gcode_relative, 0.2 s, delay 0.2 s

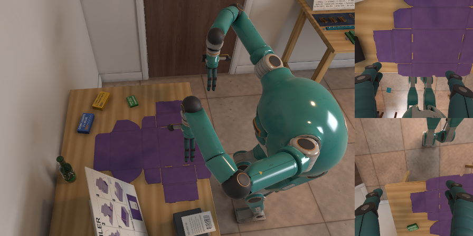R 360 -251 198, 0 0 -100, 0 100 0, 126, tips 0 -75 146, 12 74 147, -12 74 147. L 496 107 175, 0 0 -100, 0 -100 0, 126, tips 0 75 145, 12 -74 147, -12 -74 147. Base. Camera 610 752 1172, -6 -61 -79, -100 7 3

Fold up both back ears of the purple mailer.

M100 (base) 3.1 -20.6 0.9
